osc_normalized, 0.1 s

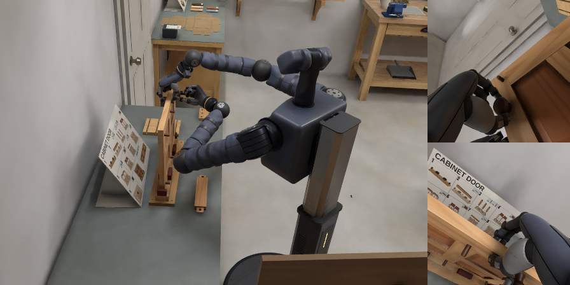R 606 193 359, 0 1 -100, 68 73 0, 18, tips 15 28 124, 24 61 125, 6 61 125, -10 43 56, -22 41 51. L 633 112 345, 69 72 9, -72 70 0, 15, tips 16 -26 124, 15 -68 125, 7 -44 63, -10 -41 57, -22 -42 52. Base. Camera -714 1173 1268, 59 -57 -56, -67 -74 5

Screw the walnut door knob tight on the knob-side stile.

[0.000, 0.000, 0.000, 0.000, 0.000, 0.000, 0.94, 0.000, 0.000, 0.000, 0.000, 0.000, 0.000, 0.000, 0.000, 0.000, 0.000, 0.000, 0.000, 0.000, 0.000, 0.000, 0.000, 0.000, 0.000, -0.030, -0.026, 0.009, 0.71, 0.000, 0.025, 0.006, 0.000, -0.019, 0.006, 0.000, 0.000, 0.000, -0.001, 0.006, 0.006, 0.000, 0.000, 0.000, 0.000, 0.000, 0.000]
